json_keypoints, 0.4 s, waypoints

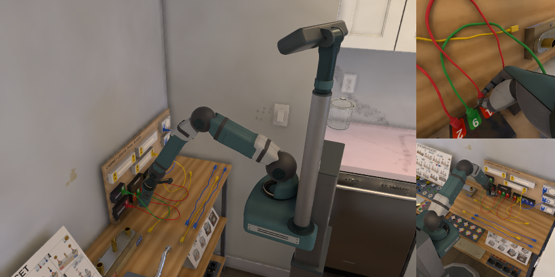R 695 21 892, 62 -51 -59, -3 74 -67, 2, tips 13 35 124, 16 58 125, 7 45 63. Camera -151 1131 1940, 36 -81 -47, -91 -41 0
{"arm": {"points": [620.4, 81.5, 963.6, 695.8, 12.8, 899.5, 695.1, 28.9, 885.0], "thumb": [13.5, 35.2, 124.0], "index": [15.8, 58.2, 125.3], "middle": [6.6, 45.4, 62.6]}}

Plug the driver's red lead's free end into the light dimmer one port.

{"arm": {"points": [629.4, 81.3, 967.0, 702.6, 13.9, 899.1, 700.7, 28.8, 885.4], "thumb": [16.0, 43.6, 121.8], "index": [16.9, 50.7, 123.1], "middle": [6.5, 45.1, 63.1]}}
